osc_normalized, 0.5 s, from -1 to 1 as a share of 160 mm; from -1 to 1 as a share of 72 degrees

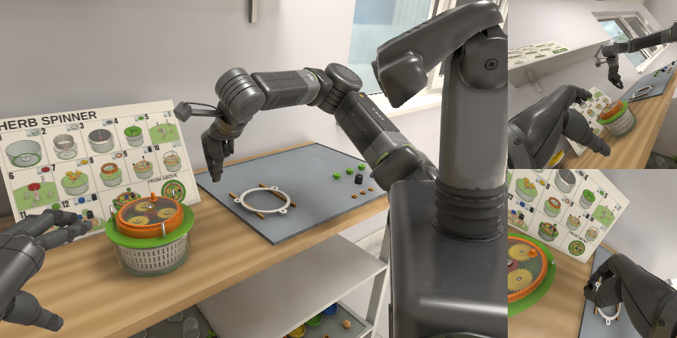R 489 -226 156, 0 0 -100, 73 -69 0, 2, tips 15 33 124, 16 56 126, 6 45 63, -10 43 56, -22 42 51. L 503 158 181, 15 -75 -64, -12 63 -77, 96, tips 15 12 123, 21 -106 124, 4 -106 125, -13 -107 122, -28 -104 102. Base. Camera 182 385 467, 30 -86 -40, -94 -34 2

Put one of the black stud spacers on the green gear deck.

[0.505, 0.539, 0.028, -0.003, -0.001, -0.103, 1.00, 0.000, 0.000, 0.000, 0.000, 0.000, 0.000, 0.000, 0.000, 0.000, 0.000, 0.000, 0.000, 0.000, 0.000, 0.000, 0.002, 0.002, -0.001, 0.000, 0.000, 0.000, -1.00, 0.000, 0.000, 0.000, 0.000, 0.000, 0.000, 0.000, 0.000, 0.000, 0.000, 0.000, 0.000, 0.000, 0.000, 0.000, 0.000, 0.000, 0.000]
